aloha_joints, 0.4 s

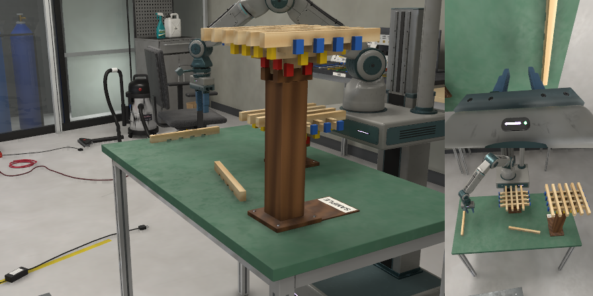R joints 19 47 -28 86 26 54 -58, 528 -348 908, 0 1 -100, 5 -100 -1, 40. Torso joints 529. Base. Camera 1369 1476 1293, -44 -86 -26, -89 45 -1
[0.331, 0.827, -0.487, 1.494, 0.448, 0.943, -1.005, 0.37, 0.529, 0.000, 0.000, 0.000]

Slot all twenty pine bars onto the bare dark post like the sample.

[0.490, 1.056, -0.449, 1.125, 0.457, 1.055, -1.017, 0.37, 0.529, 0.000, 0.000, 0.000]
